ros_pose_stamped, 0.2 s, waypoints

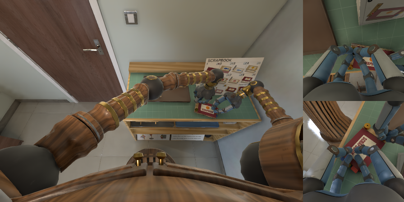R 473 -497 43, -26 72 -65, 82 -19 -54, 17, tips 0 -18 179, 18 -1 179, 0 18 179, -18 0 179. L 557 -391 46, 0 0 -100, 57 -82 0, 7, tips 0 13 176, 14 0 177, -2 -14 177, -15 2 177. Base. Camera 101 -6 848, 50 -1 -87, -3 -100 0
right_pose: {position: {x: 0.4733, y: -0.4965, z: 0.0431}, orientation: {x: -0.765, y: -0.487, z: -0.092, w: 0.411}}
right_gripper: {position: 0.0166}
right_thumb: {thumb_x: 0.0000, thumb_y: -0.0183, thumb_z: 0.1793}
right_index: {index_x: 0.0179, index_y: -0.0005, index_z: 0.1787}
right_middle: {middle_x: -0.0001, middle_y: 0.0180, middle_z: 0.1786}
right_ring: {ring_x: -0.0179, ring_y: 0.0000, ring_z: 0.1787}
left_pose: {position: {x: 0.5575, y: -0.3908, z: 0.0465}, orientation: {x: 0.955, y: 0.297, z: 0.001, w: 0.001}}
left_gripper: {position: 0.0073}
left_thumb: {thumb_x: 0.0000, thumb_y: 0.0128, thumb_z: 0.1757}
left_index: {index_x: 0.0139, index_y: -0.0003, index_z: 0.1772}
left_middle: {middle_x: -0.0022, middle_y: -0.0141, middle_z: 0.1768}
left_ring: {ring_x: -0.0145, ring_y: 0.0017, ring_z: 0.1771}
base: {forward: 0.0000, left: 0.0000, turn_left: 0.000}

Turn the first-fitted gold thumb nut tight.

right_pose: {position: {x: 0.4721, y: -0.4955, z: 0.0367}, orientation: {x: -0.765, y: -0.487, z: -0.095, w: 0.410}}
right_gripper: {position: 0.0253}
right_index: {index_x: 0.0183, index_y: -0.0004, index_z: 0.1789}
right_middle: {middle_x: -0.0034, middle_y: 0.0271, middle_z: 0.1827}
right_ring: {ring_x: -0.0362, ring_y: 0.0103, ring_z: 0.1851}
left_pose: {position: {x: 0.5578, y: -0.3914, z: 0.0452}, orientation: {x: 0.793, y: 0.609, z: 0.001, w: 0.000}}
left_gripper: {position: 0.0369}
left_thumb: {thumb_x: 0.0000, thumb_y: 0.0268, thumb_z: 0.1787}
left_index: {index_x: 0.0281, index_y: 0.0004, index_z: 0.1784}
left_middle: {middle_x: 0.0004, middle_y: -0.0282, middle_z: 0.1788}
left_ring: {ring_x: -0.0290, ring_y: -0.0005, ring_z: 0.1792}
